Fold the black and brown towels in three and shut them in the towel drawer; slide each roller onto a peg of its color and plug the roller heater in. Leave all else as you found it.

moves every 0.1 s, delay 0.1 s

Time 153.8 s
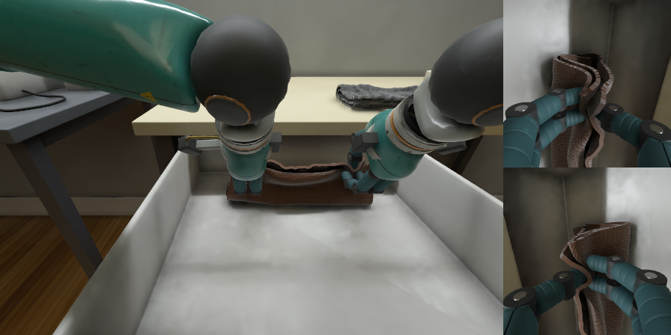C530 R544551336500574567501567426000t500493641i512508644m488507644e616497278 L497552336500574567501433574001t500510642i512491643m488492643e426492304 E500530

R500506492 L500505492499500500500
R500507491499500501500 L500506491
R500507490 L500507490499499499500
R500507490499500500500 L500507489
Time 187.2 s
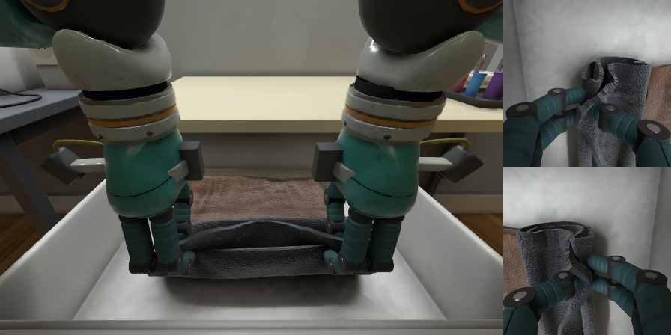C530 R525554295500600506500506400000t500492642i512508644m488508644e599492295 L478555296500600506500494600000t500507641i512491644m488492644e404491297 E500530

R500508495497500500500 L500508495497500500500
R500508495497500500500 L500508495497500500500
R500508496498501500500 L500508496
R500509496498501500500 L500508496498500500500
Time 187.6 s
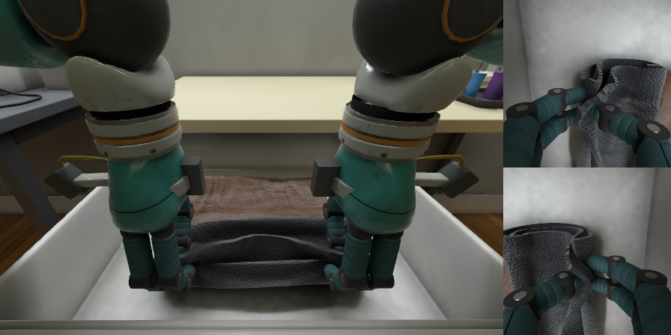C530 R525558293500600502500502400000t500492642i512508644m488508644e599494294 L478558293500600502500498600000t500507641i512491644m488492644e404493296 E500530

R501509496497500500500 L500508496497500500500
R501508496497500500500 L500509496497500500500
R500508496497500500500 L500509496497500500500
R500508496497500500500 L500508497497500500500
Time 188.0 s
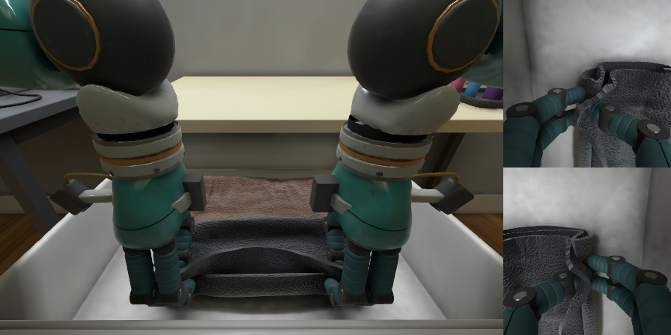C530 R525561291500600497500497400000t500492642i512508644m488508644e599496293 L478562292500600497500503600000t500507641i512491644m488492644e404495295 E500530

R500507497 L500507497
R500506498499500500500 L500505498499500500500
R500504499499500500500 L500503499
R500501500
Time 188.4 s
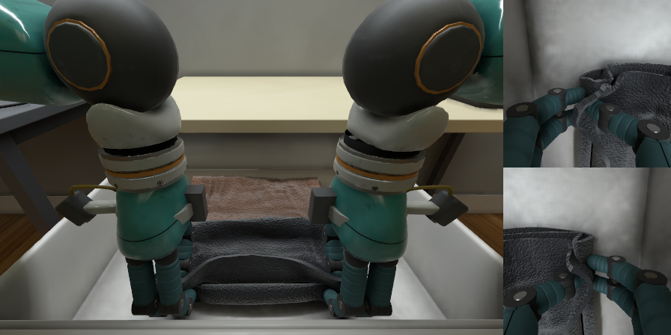C530 R525564290500600495500495400000t500493642i512508644m488508644e599497293 L478564291500600495500505600000t500507641i512491644m488492644e404497295 E500530

hold
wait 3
R500500501t500532477m500474485 L499500501t500469477
R500500502t500524485i500480489m500481490 L499500502499500501500t500477485i500521489m500520489e501496502
R500500503t500505498i500496498m500497499 L500500503t500496498i500505498m500504498e501495503
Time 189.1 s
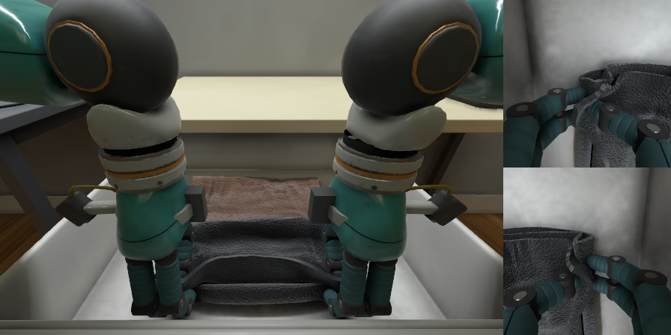C530 R525563291500600495500495400000t500492642i512508644m488508644e599497293 L478564291500600495500505600000t500507641i512491645m488492644e405496295 E500530

R501500503t500488504i500511502m500512503 L500500503t500513504i500490502m500489502
R501499502t500488504i500510502m500511503 L500499502i500491502
R500499503t500478503i500518501m500519502 L500499502t500523504i500482501m500481502
R500499503t500487502i500507501m500507501 L500499503t500515503i500493501m500493501
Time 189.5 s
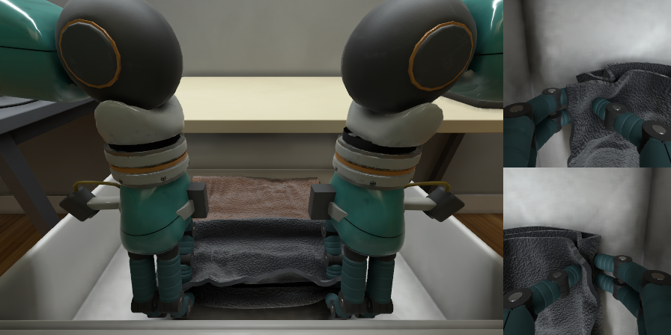C530 R525563292500600495500495400022t500481645i512519646m488519647e599496293 L478564292499600494500506600020t500518644i512481646m488481646e405495295 E500530

R500499502t500482500i500509500m500509500 L500499503t500520501i500490500m500491500
R500499502t500487500 L500499503t500515501i500495500
R500499503i500504500 L500499502t500513500i500496500m500496500
R500498503 L500499502t500507500
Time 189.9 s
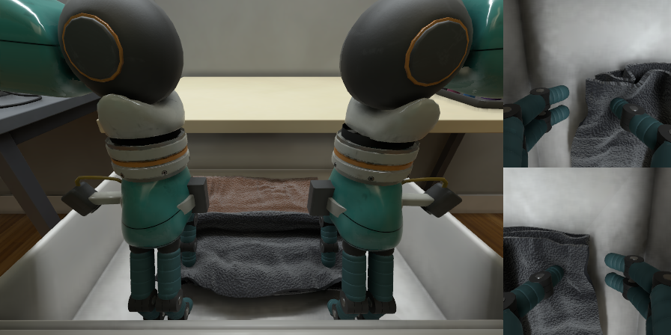C530 R525563293500600495500495400046t500464645i512527646m488528647e599496293 L478563293499600494500506600046t500536646i512472647m488473646e405495296 E500530

R500498502t500499500 L500499502t500503500
R500498502t500501500 L500499502t500499500
Rt500506500 L500499502t500497500
R500499501t500507500 Lt500496500
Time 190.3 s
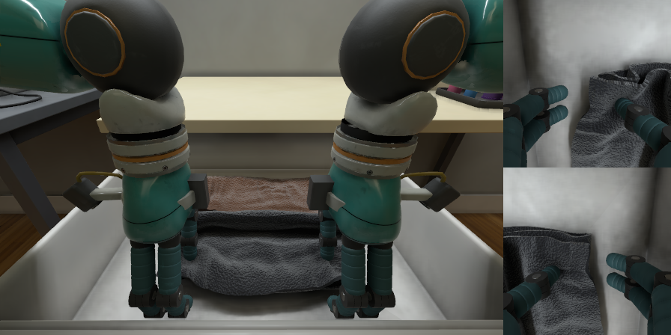C530 R525562294500600495500495400047t500464646i512528646m488528647e599495293 L478562294499600494500506600047t500537645i512472647m488472646e405494296 E500530

Rt500507500 Lt500495500
Rt500504500 L500500500t500495500
Lt500495500
Lt500496500
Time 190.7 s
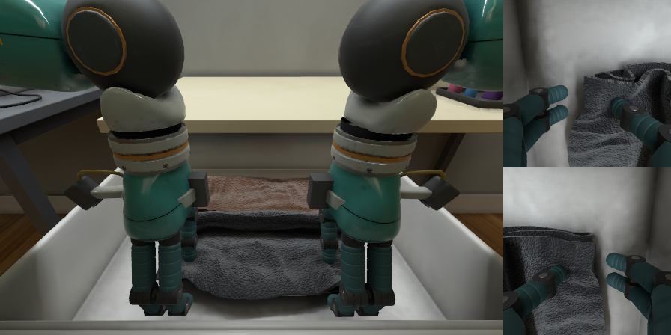C530 R525562294500600495500495400040t500471646i512528646m488528647e599495293 L478562294499600494500506600042t500531646i512472647m488472646e405494296 E500530

Lt500497500
Lt500497500
hold
R500498500 L500498500
R500495500 L500495500500501500500
R500492500 L500492500t500501500
